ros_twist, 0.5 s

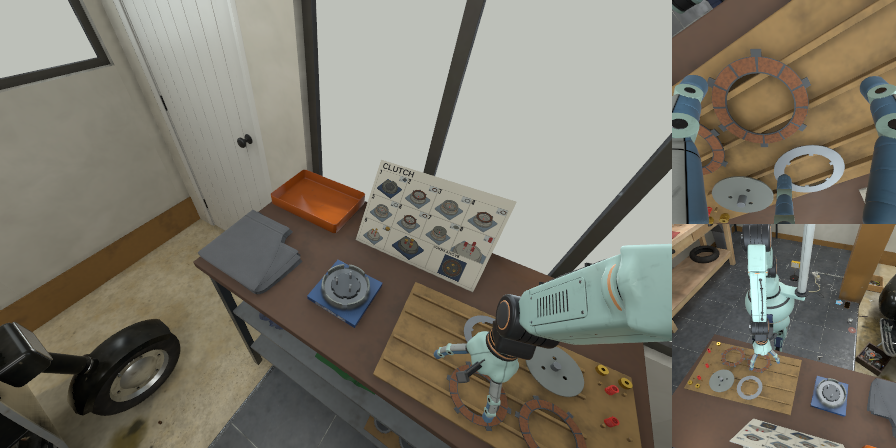R 399 122 85, 0 1 -100, 83 55 0, 142, tips 0 -83 147, 71 41 146, -71 41 147. Base. Camera 36 255 776, 59 40 -70, 56 -83 0

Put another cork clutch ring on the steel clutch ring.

twist: {linear: {x: -0.008, y: -0.055, z: -0.041}, angular: {x: 0.00, y: 0.00, z: 0.00}}
gripper: {position: 0.142}
thumb: {thumb_x: 0.000, thumb_y: 0.000, thumb_z: 0.000}
index: {index_x: 0.000, index_y: 0.000, index_z: 0.000}
middle: {middle_x: 0.000, middle_y: 0.000, middle_z: 0.000}
cmd_vel: {linear: {x: 0.000, y: 0.000}, angular: {z: 0.000}}
